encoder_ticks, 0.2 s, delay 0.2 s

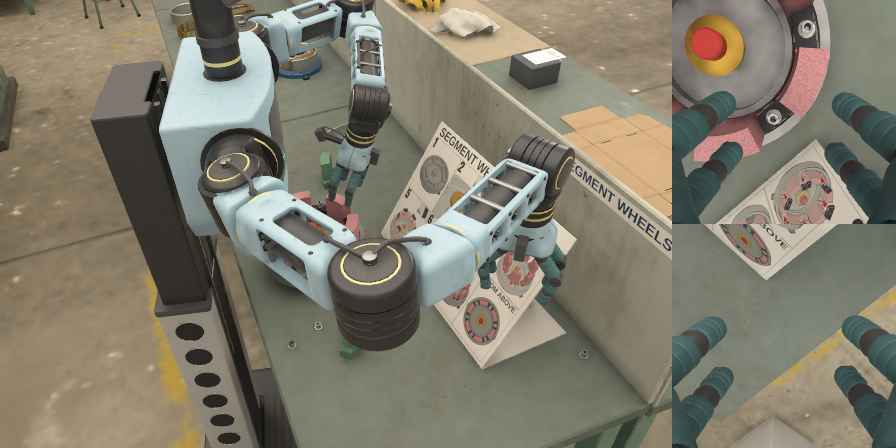R joints 100 62 -97 105 -85 91 -108, 469 -281 251, 0 0 -100, 87 -49 0, 69, tips 19 -42 131, 19 43 131, -19 42 131, -19 -43 131. L joints 92 40 -106 136 95 -84 -22, 242 118 164, -24 11 -96, 44 90 0, 57, tips 19 37 131, 19 -37 131, -19 -36 131, -19 36 131. Torso joints 774. Base. Camera 175 -873 919, 3 76 -65, 99 -10 -7
3186,2754,947,3238,1081,3079,819,69,19,-42,131,19,43,131,-19,42,131,-19,-43,131,3091,2504,843,3593,3124,1092,1803,57,19,37,131,19,-37,131,-19,-36,131,-19,36,131,774,0,0,2048

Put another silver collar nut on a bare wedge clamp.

3187,2756,948,3241,1081,3079,820,69,19,-43,131,19,43,131,-19,43,131,-19,-43,131,3093,2503,841,3595,3124,1093,1806,57,19,36,131,19,-36,131,-19,-36,131,-19,37,131,774,-2,-2,2053
